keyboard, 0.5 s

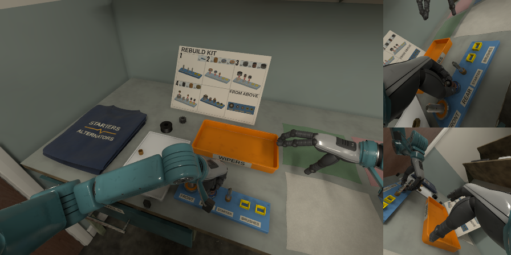R 295 405 336, -49 82 31, -69 -57 44, 96, tips 15 -12 123, 21 106 124, 4 106 125. L 62 493 289, 0 100 0, -72 0 -69, 18, tips 15 -30 124, 21 -62 126, 4 -63 125. Base. Head 20 41. Camera 544, 0 66 75, 100 0 0

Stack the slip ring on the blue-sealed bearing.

L> z2 thumb -2 14 4 index 0 -11 3 middle -1 -5 1
